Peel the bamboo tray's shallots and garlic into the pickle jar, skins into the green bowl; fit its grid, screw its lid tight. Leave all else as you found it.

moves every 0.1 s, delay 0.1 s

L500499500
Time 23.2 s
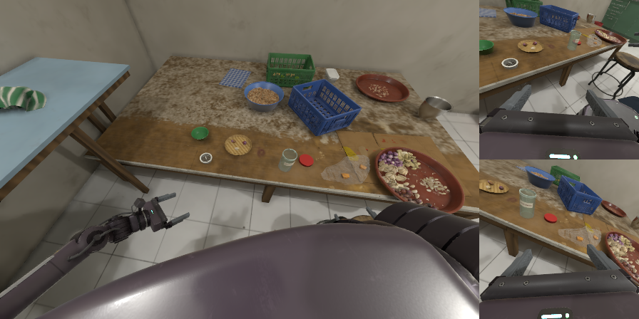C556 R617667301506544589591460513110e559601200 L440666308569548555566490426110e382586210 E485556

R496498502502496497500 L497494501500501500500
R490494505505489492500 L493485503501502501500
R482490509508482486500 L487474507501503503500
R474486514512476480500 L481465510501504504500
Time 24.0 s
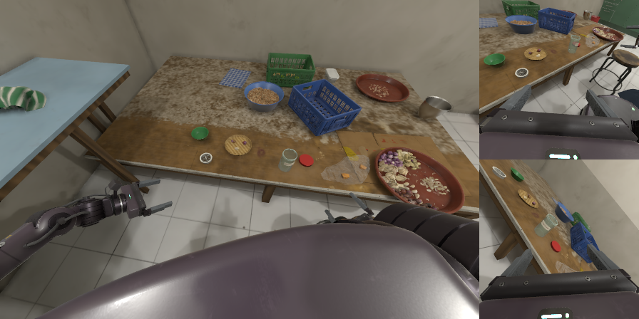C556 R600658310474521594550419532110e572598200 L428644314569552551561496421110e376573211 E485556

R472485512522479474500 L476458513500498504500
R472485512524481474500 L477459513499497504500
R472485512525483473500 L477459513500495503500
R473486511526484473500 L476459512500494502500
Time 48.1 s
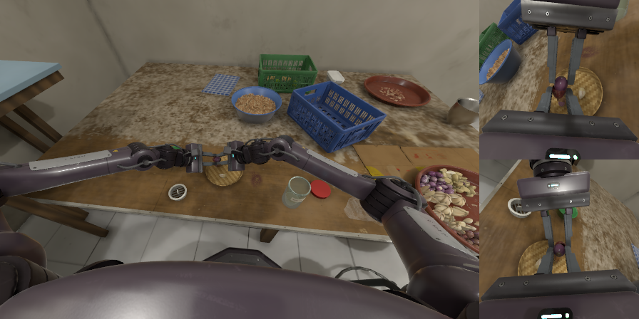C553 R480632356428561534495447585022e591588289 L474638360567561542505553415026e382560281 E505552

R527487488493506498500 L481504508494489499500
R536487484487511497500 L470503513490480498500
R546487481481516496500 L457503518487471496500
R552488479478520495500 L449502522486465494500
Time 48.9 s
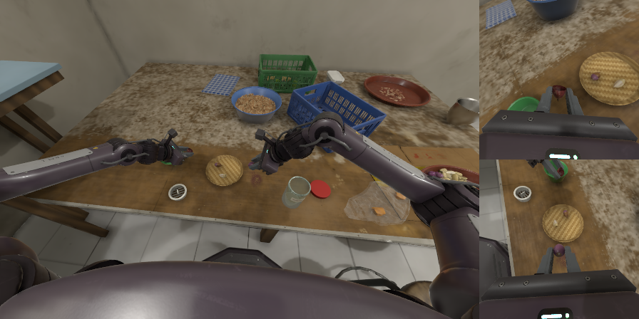C553 R516622341452583527534490593022e608578282 L440641375534570563575520437026e379559274 E505552

R555489477483526492500e519460493 L447499522496461489500
R552491478484527492500e517459492 L453499519499465489500
R547496479485527491500e512463494 L465500513500474491500
R543500481487527490500e506469497 L479500508500484495500
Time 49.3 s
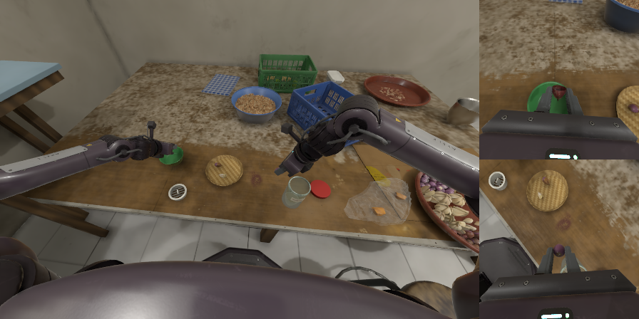C553 R539618332472594520568504573022e617562278 L418641384509570571599503485026e378559274 E505552

R540502483488528490500e503472499 L492499504500493498500
R534503485491526491500e501473500 Le502500504
R526504488494520492500e500477500 L500499499
R517502493496512495500e497485502
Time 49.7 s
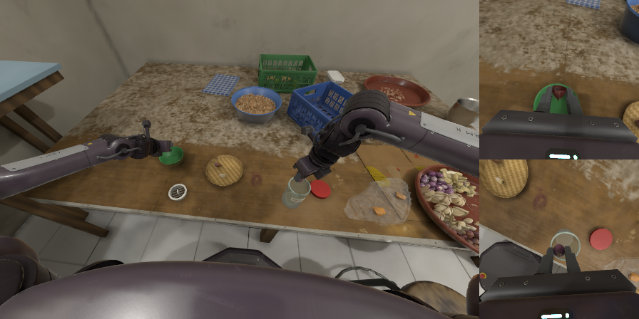C553 R555620325492599512591502541022e620549276 L415642385504570572600500495026e379560275 E505552

R507500497
R501500498500501499500
R500500499
hold
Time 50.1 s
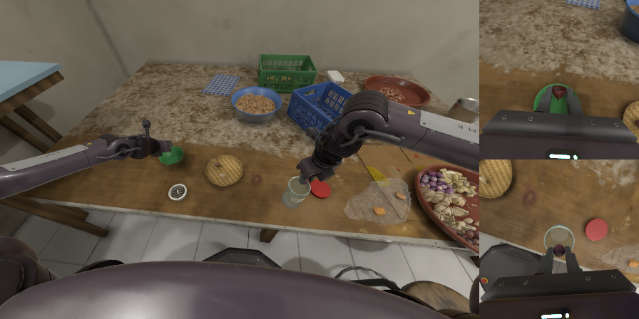C553 R558620324497599510594500533022e620545276 L414642385504570572600500495026e379560275 E505552

hold
R500504500 L501503500
R499510501e499498502 L501508500
R499517502e497497504 L501514501
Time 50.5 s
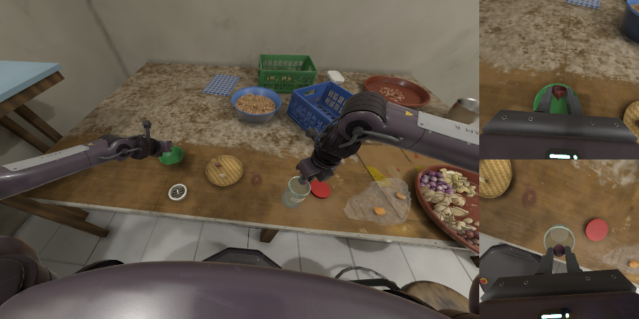C553 R558622324497599510594500533022e619545276 L415643386504570572600500495026e379560275 E505552

R500521503500499501500e498498503 L502518501
R500524502e497499504 L503519501
R500525502e497504505 L502519501
R499525502 L501517502
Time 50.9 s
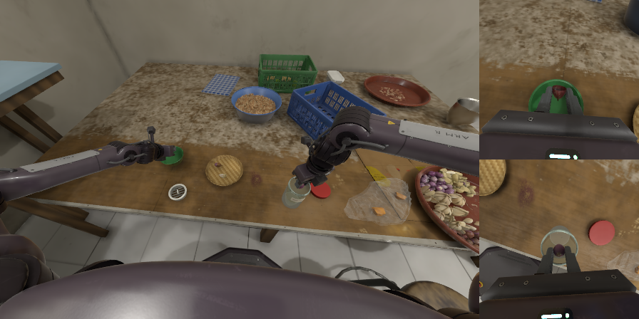C553 R557632325496599509594501534022e618544277 L415651386504570572600500495026e381563278 E505552

R499526502 L501516501
R499525502 L501514500
R500524501 L501512499
R500520501 L501508499
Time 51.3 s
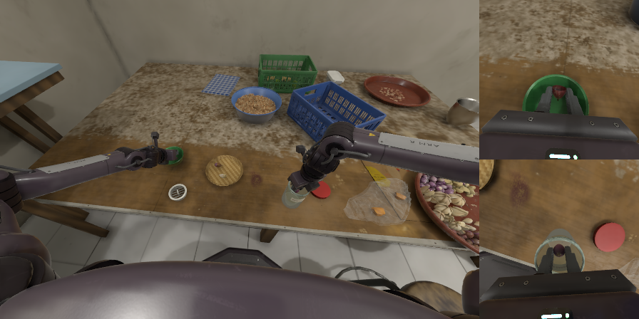C553 R557644326496599509594501534022e617549280 L416659387504570571600500495026e383566281 E505552

R500514501 L500505499
R500506500 L500502499
hold
hold
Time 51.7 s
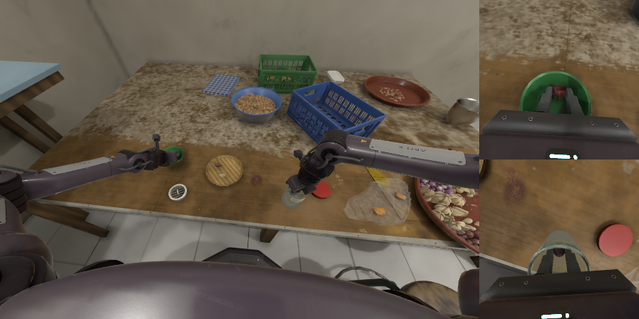C553 R557649327496599510594501534022e616552281 L416661387504570572600500495026e384568281 E505552

R500499499500500500510 L500499500501500500515
R500500500500500500506
hold
hold
R501499499
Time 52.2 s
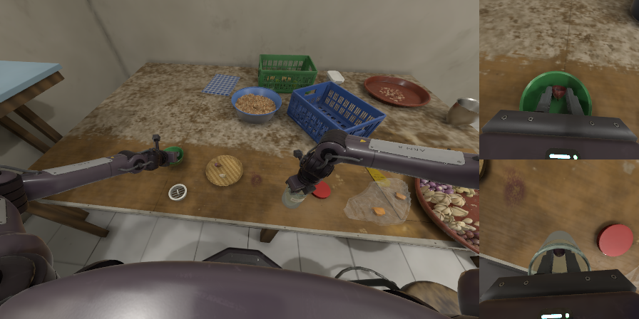C553 R557649327496599510594501534022e616552281 L416661387504569572600500495035e384568281 E505552

hold
hold
hold
hold
